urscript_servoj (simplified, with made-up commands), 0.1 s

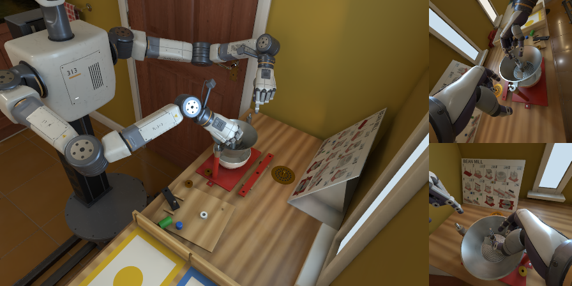R joints 76 3 -72 77 44 -60 88, 635 197 1019, 1 61 -79, 100 -1 1, 15, tips 15 25 124, 15 68 126, 7 43 74, -10 40 66, -22 39 60. L joints 71 48 -37 64 94 -90 -47, 635 360 1054, 2 -11 -99, -52 85 -10, 50, tips 15 -3 125, 16 -93 126, 6 -44 74, -10 -40 66, -22 -39 60. Torso joints 667. Base. Camera 959 -500 1686, -36 63 -69, 83 55 8
right: servoj([1.3328, 0.0438, -1.2516, 1.3384, 0.7686, -1.0419, 1.5311])
right: rq_move(215)
right: set_thumb([0.015, 0.025, 0.124])
right: set_index([0.015, 0.068, 0.126])
right: set_middle([0.007, 0.043, 0.074])
right: set_ring([-0.010, 0.040, 0.066])
right: set_little([-0.022, 0.039, 0.060])
left: servoj([1.2321, 0.8409, -0.6493, 1.1151, 1.6491, -1.5772, -0.8163])
left: rq_move(122)
left: set_thumb([0.015, -0.003, 0.125])
left: set_index([0.016, -0.093, 0.126])
left: set_middle([0.006, -0.044, 0.074])
left: set_ring([-0.010, -0.040, 0.066])
left: set_little([-0.022, -0.039, 0.060])
set_torso([0.667])
set_base([0.000, 0.000, 0.0000])

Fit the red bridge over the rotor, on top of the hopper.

right: servoj([1.3582, 0.0907, -1.2090, 1.2716, 0.8642, -1.0113, 1.4008])
right: rq_move(196)
right: set_thumb([0.015, 0.021, 0.124])
right: set_index([0.015, 0.073, 0.125])
right: set_middle([0.006, 0.044, 0.073])
right: set_little([-0.021, 0.039, 0.059])
left: servoj([1.1988, 0.8168, -0.6524, 1.0719, 1.6050, -1.4816, -0.6960])
left: rq_move(155)
left: set_thumb([0.015, -0.012, 0.124])
left: set_index([0.015, -0.083, 0.125])
left: set_little([-0.022, -0.040, 0.059])
set_base([0.000, 0.000, 0.0001])
